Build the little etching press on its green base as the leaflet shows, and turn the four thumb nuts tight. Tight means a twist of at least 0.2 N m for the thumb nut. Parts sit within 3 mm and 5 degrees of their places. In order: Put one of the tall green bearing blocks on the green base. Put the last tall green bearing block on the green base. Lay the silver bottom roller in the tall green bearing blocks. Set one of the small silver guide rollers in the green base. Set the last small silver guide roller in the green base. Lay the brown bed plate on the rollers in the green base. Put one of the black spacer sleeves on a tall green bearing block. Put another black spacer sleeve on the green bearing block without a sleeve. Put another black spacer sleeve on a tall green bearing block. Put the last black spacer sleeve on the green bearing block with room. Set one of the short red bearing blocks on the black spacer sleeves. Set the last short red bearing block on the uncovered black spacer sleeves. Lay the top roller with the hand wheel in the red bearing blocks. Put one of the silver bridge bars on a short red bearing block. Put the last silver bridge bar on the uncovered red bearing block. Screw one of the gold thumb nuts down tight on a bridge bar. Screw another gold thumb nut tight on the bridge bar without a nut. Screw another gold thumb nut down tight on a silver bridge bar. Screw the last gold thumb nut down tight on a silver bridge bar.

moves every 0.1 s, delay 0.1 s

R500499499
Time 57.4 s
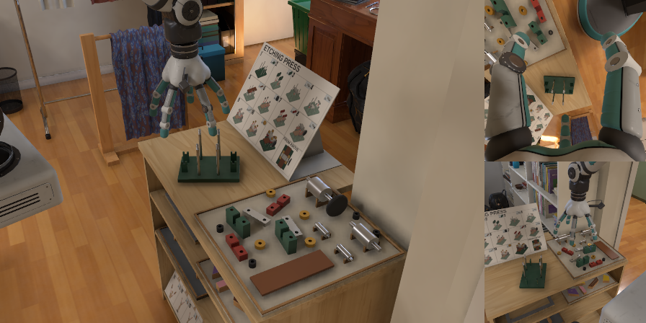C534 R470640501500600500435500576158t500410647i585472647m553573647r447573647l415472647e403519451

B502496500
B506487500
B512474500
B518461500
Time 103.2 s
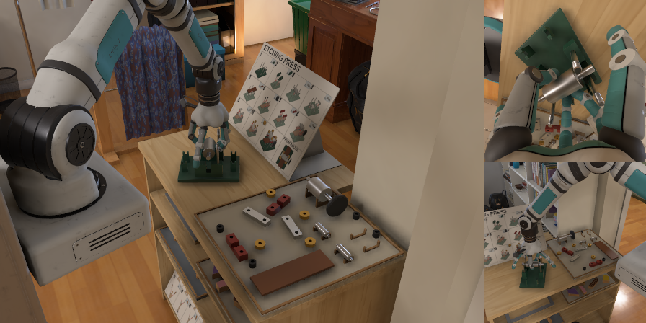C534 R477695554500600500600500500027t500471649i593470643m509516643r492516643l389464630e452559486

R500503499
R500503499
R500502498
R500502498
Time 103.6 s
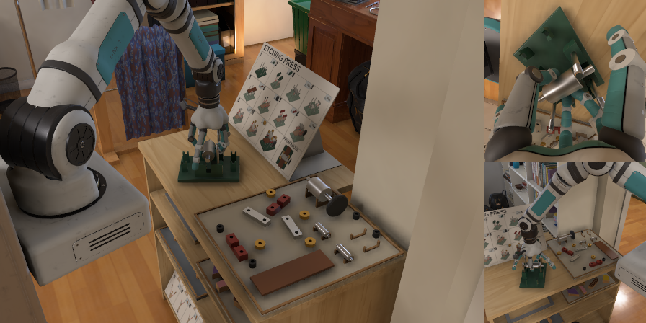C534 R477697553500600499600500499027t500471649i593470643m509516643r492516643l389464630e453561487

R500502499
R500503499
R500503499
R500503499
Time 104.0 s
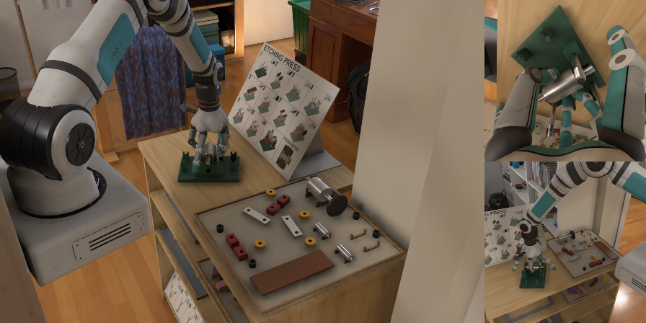C534 R477699553500600499600500499027t500471649i593470643m509516643r492516643l389464630e453562488

R500502499
R499503499
R500503499
R500503498
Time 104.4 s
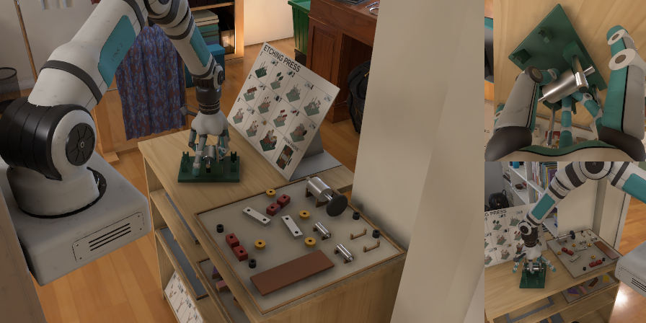C534 R477702553500600499600500499027t500471649i593470643m509516643r492516643l389464630e453564489

R500502498
R500502498
R500503499
R500503499
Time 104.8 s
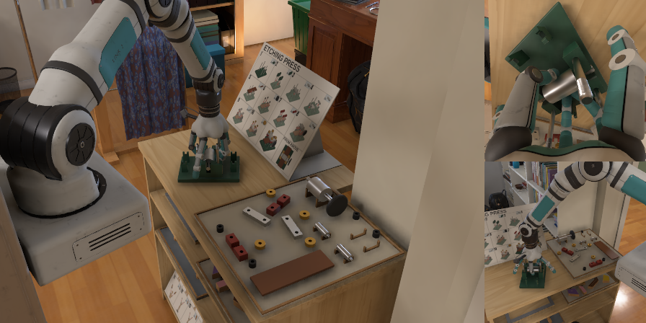C534 R477704553500600499600500499027t500471649i593470643m509516643r492516643l389464630e454566489

R500501499
hold
hold
hold
Rt500490498m504505499r496505499
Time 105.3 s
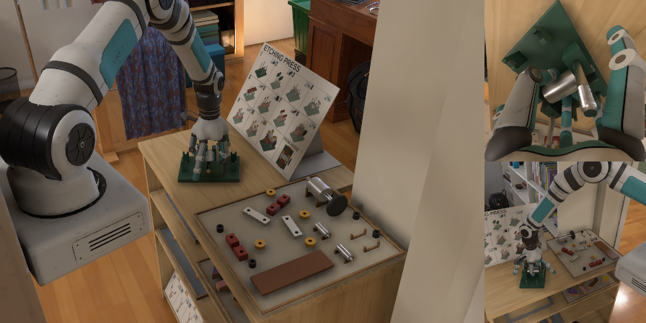C534 R477705553500600499600500499027t500471649i593470643m509516643r492516643l389464630e454566489

Rt500492497
Rt500492497
R499500498t500488499m504505499r496505499
Rt500493502m504505499r496505499
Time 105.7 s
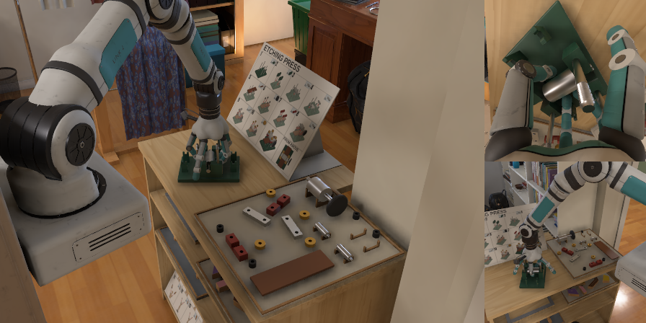C534 R477705553500600499600500499042t500461646i593470643m512521641r489521641l389464630e454566489

Rt500497502m504505500r496505499
R500499499m502503501r496505499
Rt500502501m501501502r495505500
Rm500499501r495504501
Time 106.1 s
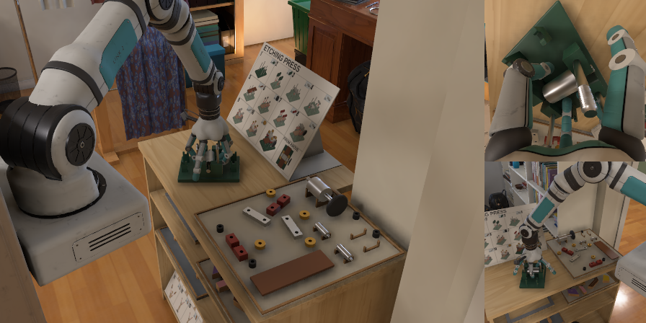C534 R477705553500600499600500499052t500458648i593470643m516525641r485526640l389464630e454566490

Rt500502500m499498502r500497502
Rt500503499m499497502r502494502
Rr503495501
R500498499m500498501r502494501
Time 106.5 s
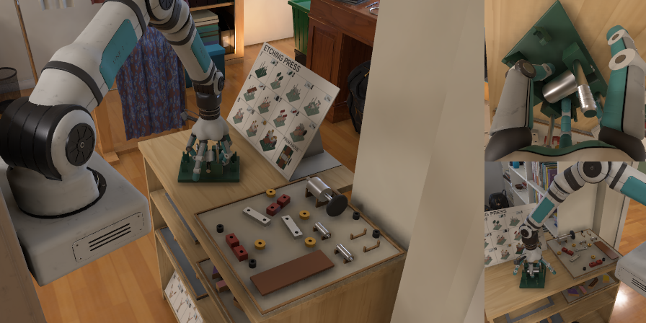C534 R477705553500600499600500499049t500460648i593470643m515524644r484525642l389464630e454567490

R499491499m500497501r502494501
R499481499m501497501r501494501
R499466498m501497501r501494501
R500454498m502497500r499498502
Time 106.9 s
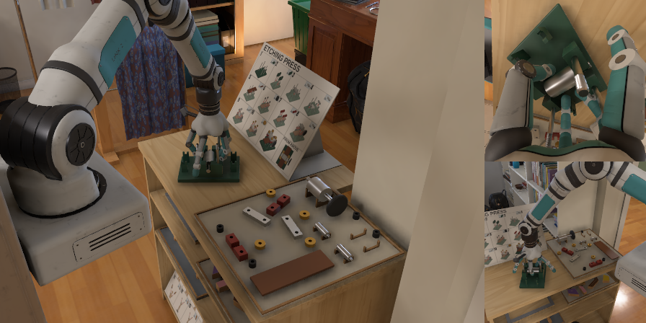C534 R477698553500600499600500499043t500461648i593470643m516521645r486519644l389464630e453561487

R501450498t500501500m500500501r499502502
R503455496m500501501
R511468487500499500500t500502499r499503501
R521480476500498500500
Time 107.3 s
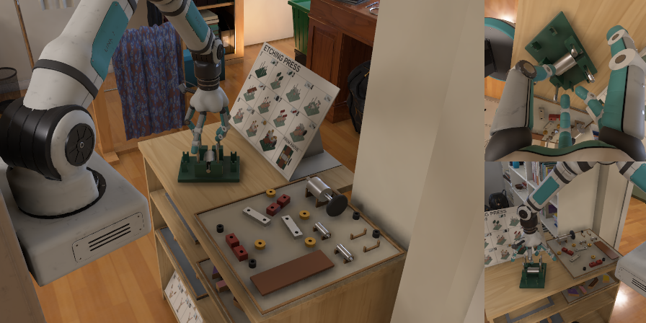C534 R479680551500600499600500500044t500462648i593470643m516521646r485521646l389464630e451550480

R532491465500496500500r499501501
R539498457500494500500
R542503453500493500500
R543504452500492500500
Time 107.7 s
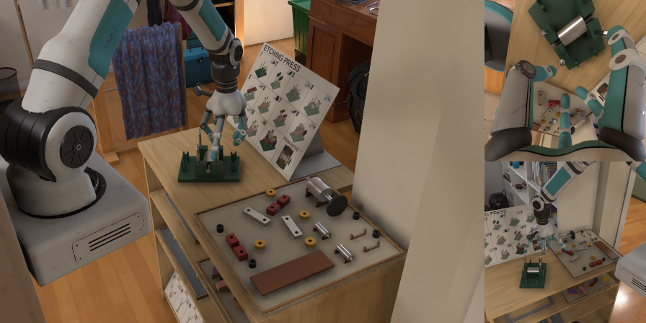C534 R495678535500600500600500508044t500463647i593470643m516521646r484522646l389464630e459544471

R543505452500492500500
R543505452499492500500
R543505453499492499500
R542506453500492499500
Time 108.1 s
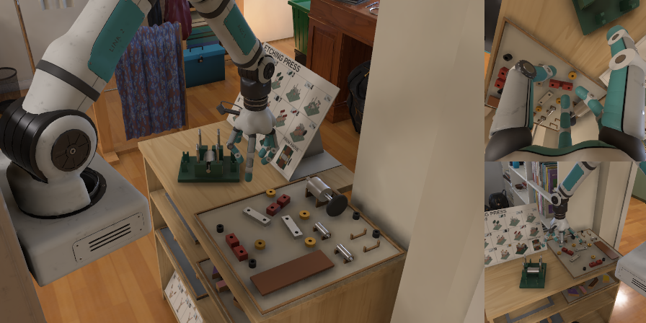C534 R513681515500600500598500520044t500463647i593470643m516521646r484522646l389464630e468543463

R542505453500492499500
R542505452500492500500
R543505452500492500500
R543505452500492500500
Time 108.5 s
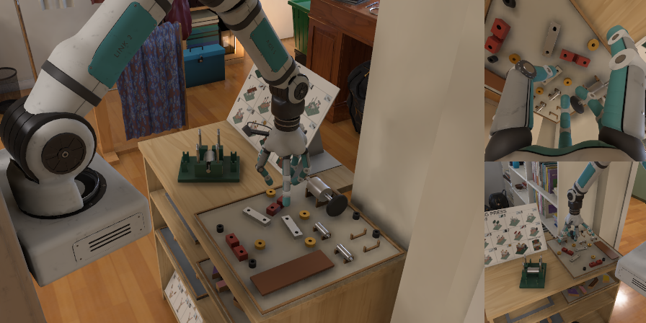C534 R531684495499600500595500532044t500463647i593470643m516521646r484522646l389464630e478544454

R542505452500492499500
R542505453500493499500
R542507453499493499500
R541509455499493499500
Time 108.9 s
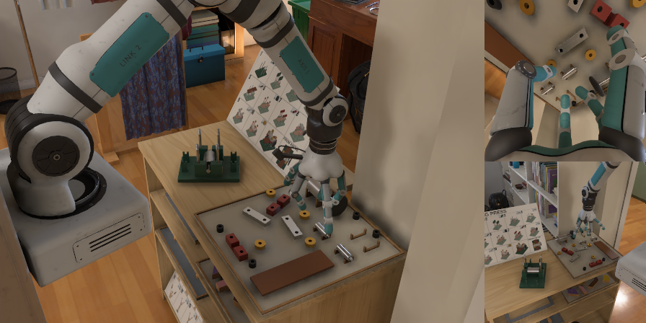C534 R549686475500600500591500542044t500463647i593470643m516521646r484522646l389464630e488548444

R535514461500495499500
R527518470
R515522483
R505522494
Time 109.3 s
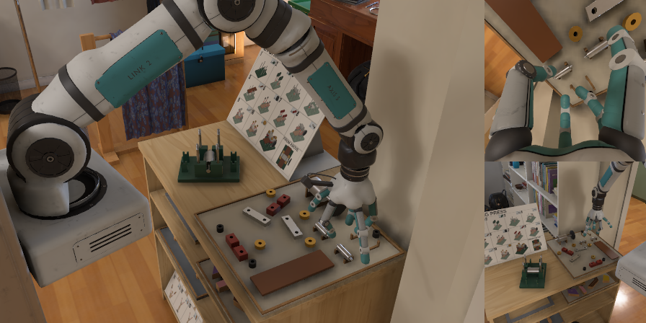C534 R561693462500600501589500546044t500463647i593470643m516521646r484522646l389464630e495554439

R500514499
hold
R499499500500500500500
hold
hold
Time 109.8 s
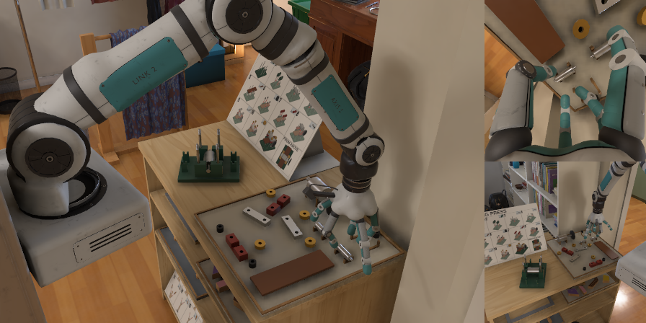C534 R562698462500600500589500546044t500463647i593470643m516521646r484522646l389464630e498559439

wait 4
R498499500
hold
hold
hold
R500503499t500504500i520494486m498498500r502497500l498499499
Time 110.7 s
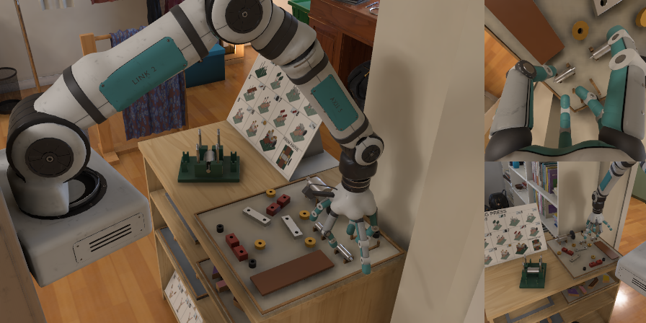C534 R561698462500600500589500546044t500463647i593470643m516521646r484522646l389464630e498558439

R499507499t500507500m498497500
R499510500t500510500r502497500
R499511500t500508500m499500500r500499500
R499513500t500503499i501499500m497497499r503496499l502501502
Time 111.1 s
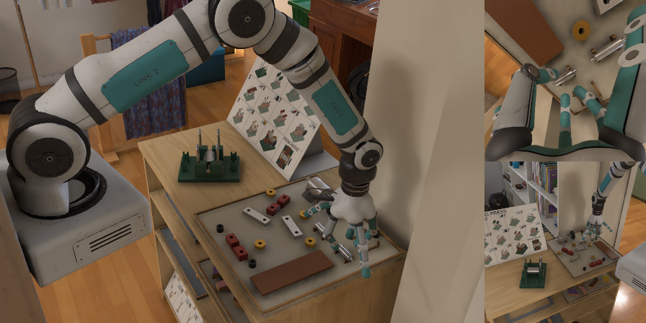C534 R561701462500600500589500546035t500471647i611464630m514519646r486519647l387463628e499560439

R499512499t500501500i501499499m499500500r500499500l500500501
R499511499t500503500
R499510499t500504499i499500501m500499499r501499499l501500501
R500506500t500501500i501500500m501500500r500501500l501500500
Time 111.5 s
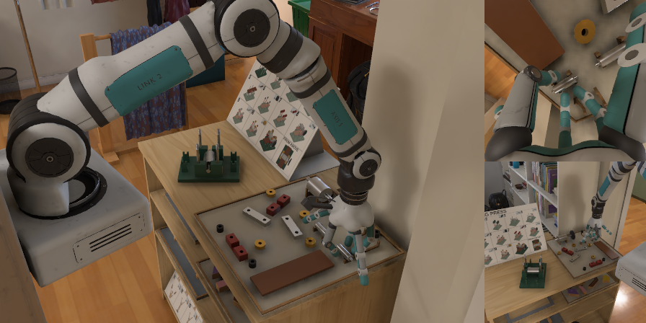C534 R561707462500600500589500546030t500475647i612463629m513518646r487518646l387463629e501564440

Rt500501500
Rm501501501l497499497
hold
Rl496499496
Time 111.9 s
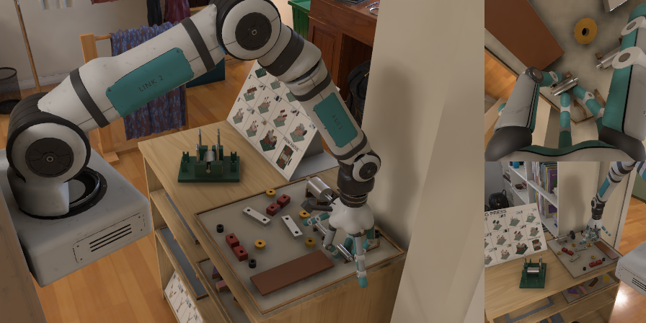C534 R561708462500600500589500546030t500477646i612464630m514518646r487518646l389464631e501565440

R499499499
hold
Rl497499497
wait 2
Rt500503500m498497500r501498500l498499498
Rt500504500m497496500r502497500
Rt500504500m497496500
Rt500505500m500500499r502497500
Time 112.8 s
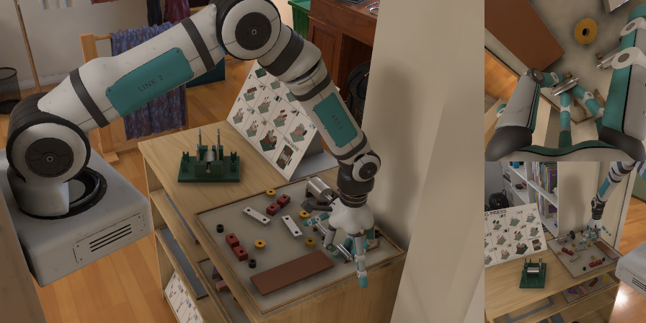C534 R561708462500600500589500546025t500480646i611464631m512517647r488517646l389463631e501565440

Rt500504500m500501499r503497500
Rt500504500r503496500
Rt500499500
Rt500499500m501500500r502496500
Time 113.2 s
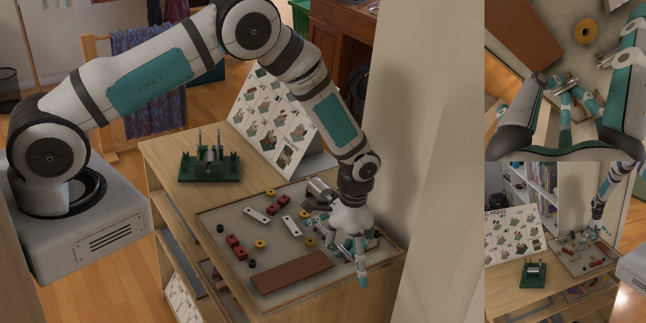C534 R561708462500600500589500546020t500484647i611464631m512517646r491514647l389463630e501565440

Rt500502499m500499500r500499499
Rt500506498i500500499m498497499r502497498l500501500
Rt500509496i497501503m496495497r503495496l503502503
Ri494502505m497495497r503494496l506502506
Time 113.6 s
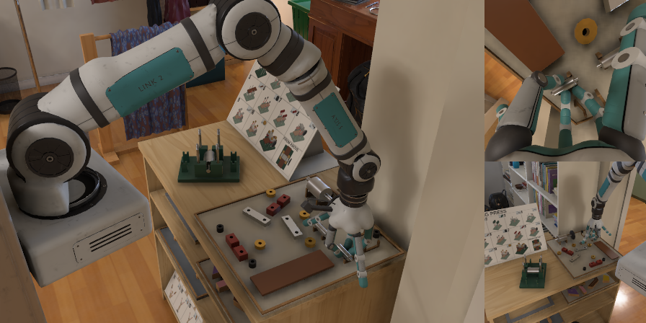C534 R561708462500600500589500546018t500484646i610464632m511517646r492513646l390464631e501565440

R500495500t500505498i494502505m500498499r502495498l507502505
R500489500m502500501l505501504
R497482503t500503499i496501503m501501501r500496499l505502503
R492478509500501500500t500504498m500499500r501495498l505502503
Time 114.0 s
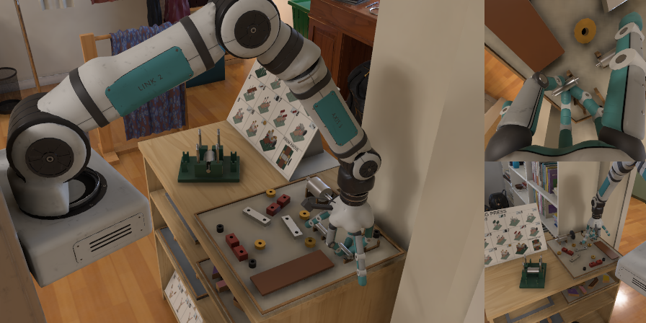C534 R561705462500600500589500546016t500485646i604466637m510514645r492513647l396466637e500562440

R484477521500502500500l503501502
R474481533500504500500t500505497i498501501m499498499r503495497l505501503
R468486543500506500500t500506497i497501502r503494496l506502504
R464491548500507500500i496501502m498498499r504493496
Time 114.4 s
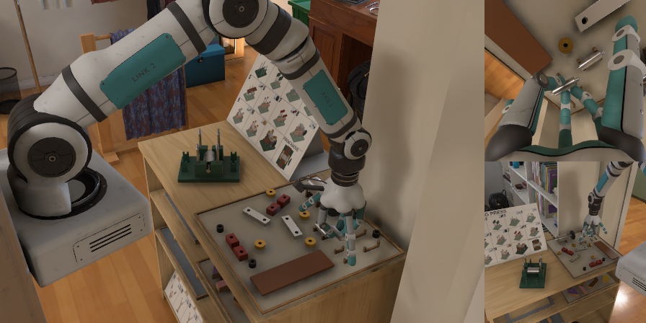C534 R555698470500600500590500543015t500485646i601467639m510514645r492513647l401468640e495557444

R463493549500508500500t500506497i495502503l504501502
R463493549500508500500i495502503
R463493549500508501500i495502503m499498499l502501501
R463493549500508501500t500507497i495501502l503501501
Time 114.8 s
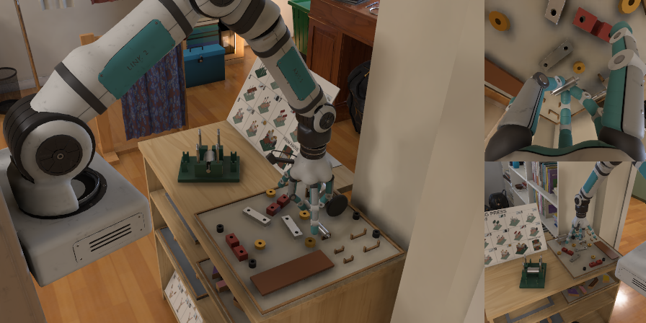C534 R540695491501600500594499533014t500486646i596469642m509514645r492512646l407470644e486553455

R463493549501508500500
R463493549501508500500i497501501m499498499l503501501
R463493549501509500500i497501501
R463494549501509501500
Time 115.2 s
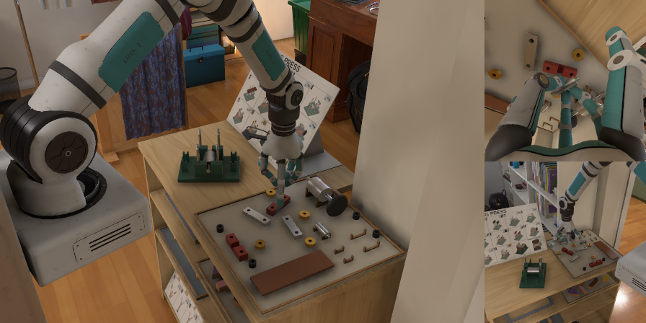C534 R522692516501600499598500520014t500486646i591470644m509514644r492513646l410471645e474552468

R463494549501508501500
R463494549500508500500
R464494548500507500500
R465497546501506500500
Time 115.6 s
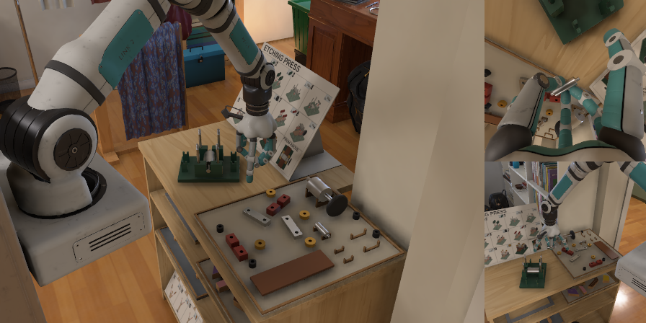C534 R506690537501600499600499507014t500486647i589471645m509514644r492513646l411471645e465556478

R470503539501505500500
R478509529
R487514517501501501500
R494518506
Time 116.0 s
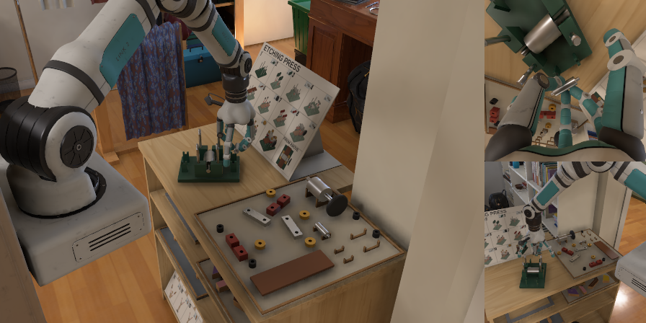C534 R496691552501600499600499501014t500486647i589471645m509514644r492513646l411471645e461561484

R498515501
R500507499
hold
hold
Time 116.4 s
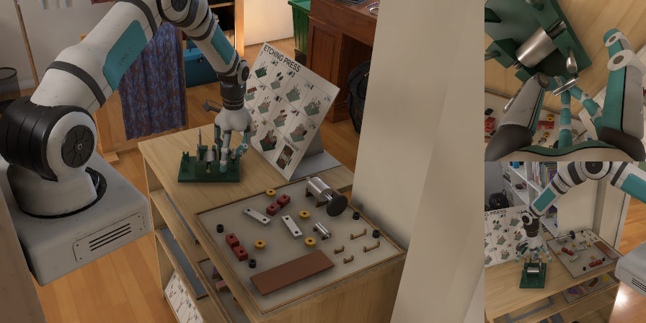C534 R494698554500600500600500501014t500486647i589471645m509514644r492513646l411471645e461566486

hold
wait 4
Rt499507496m499499499
R500499498
hold
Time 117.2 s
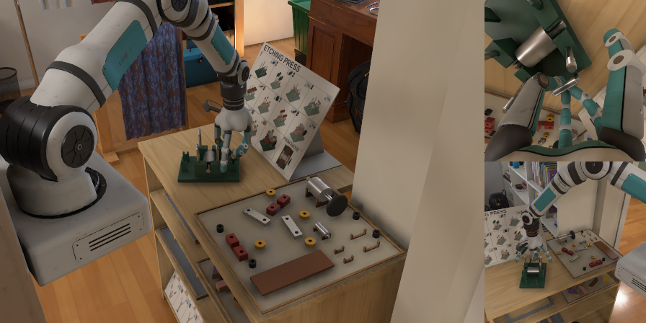C534 R494698554500600500600500501014t500486646i589471645m508514644r492513646l411471645e461566486

hold
hold
R500498498502499500500t499510494i502500500m497496498r504489494l499500500
R499498498507496500500t499513492i501500500m495494496r505487493
R498500497510496500500t499513492m495493496r506487492
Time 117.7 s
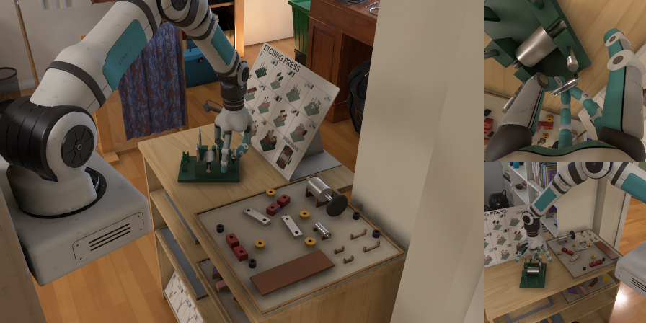C534 R494698554500600502600500502013t500487646i590471645m507514644r492513646l410471645e461565486

R499501497509498500500t499513492r506486492l501500500
R500501497506500500500t499513492i499500500m497494497
R500500496503500500500t499513492
R500500497499500500500t499513492
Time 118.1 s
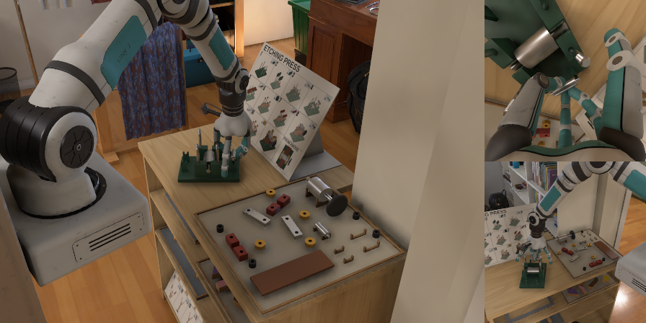C534 R494699553500599514600499505012t500487646i589471645m506513644r492512646l411471645e462561483

R500501498495500500500t499513492m498494497
R500503499492500500500t498513492
R500504500490500500500t498513492
R500505501492500500500t498513492m498495498
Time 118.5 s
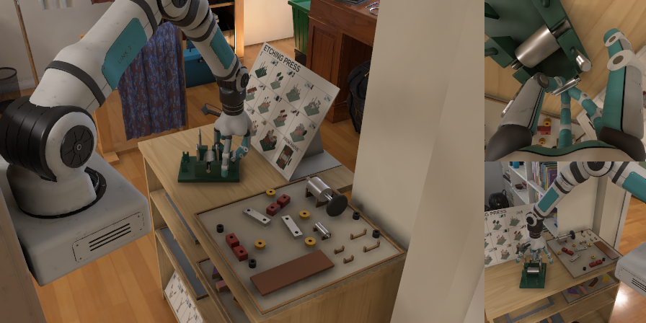C534 R494700553500600503600500505012t500487646i589471645m506513643r493512646l411471645e462565486

R500505500t498514492
R500503499t498514492m499496498
R500501499t498514492
Rt498514492
